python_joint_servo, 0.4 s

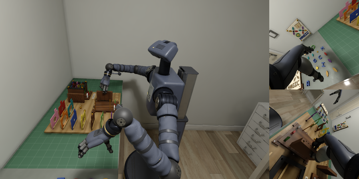R joints 45 68 -39 111 104 -71 -63, 472 -257 139, 26 4 -97, -3 100 3, 12, tips 16 33 124, 24 61 125, 7 61 125, -10 43 56, -22 42 51. L joints 6 62 35 121 70 -103 14, 407 455 246, 0 0 -100, -100 0 0, 96, tips 15 12 123, 21 -106 124, 4 -106 125, -13 -107 122, -28 -104 102. Torso joints 649. Base. Camera 306 902 784, -7 -88 -46, -100 4 7
right.servo_j([0.790, 1.180, -0.687, 1.936, 1.813, -1.232, -1.105])
right.gripper.move(0.012)
right.move_thumb(0.016, 0.033, 0.124)
right.move_index(0.024, 0.061, 0.125)
right.move_middle(0.007, 0.061, 0.125)
right.move_ring(-0.010, 0.043, 0.056)
right.move_little(-0.022, 0.042, 0.051)
left.servo_j([0.113, 1.088, 0.617, 2.114, 1.227, -1.803, 0.237])
left.gripper.move(0.096)
left.move_thumb(0.015, 0.012, 0.123)
left.move_index(0.021, -0.106, 0.124)
left.move_middle(0.004, -0.106, 0.125)
left.move_ring(-0.013, -0.107, 0.122)
left.move_little(-0.028, -0.104, 0.102)
torso.move(0.649)
base.move(0.000, 0.000, 0.000)

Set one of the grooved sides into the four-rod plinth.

right.servo_j([0.745, 1.182, -0.696, 1.929, 1.802, -1.197, -1.145])
right.gripper.move(0.000)
right.move_thumb(0.016, 0.037, 0.123)
right.move_index(0.024, 0.060, 0.125)
right.move_middle(0.006, 0.059, 0.125)
right.move_ring(-0.011, 0.043, 0.056)
left.servo_j([0.113, 1.088, 0.617, 2.116, 1.227, -1.804, 0.238])
